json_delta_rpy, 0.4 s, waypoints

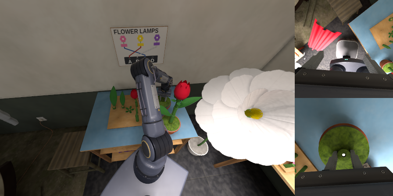R 234 -624 129, 0 0 -100, -93 -37 0, 35. L 432 108 537, 0 0 -100, 0 -100 0, 110. Base. Head -55 48. Camera 17 -66 804, 38 -54 -75, -82 -57 0

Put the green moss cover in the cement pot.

{"right": {"position": {"x": -0.3, "y": 0.3, "z": -10.5}, "rotation": {"roll": 0.0, "pitch": -0.1, "yaw": 0.0}, "grip": 0.23}, "left": {"position": {"x": -0.1, "y": 0.1, "z": 0.0}, "rotation": {"roll": -0.1, "pitch": -0.1, "yaw": 0.0}}, "base": {"forward": -0.1, "left": 0.0, "turn_left": 0.0}}
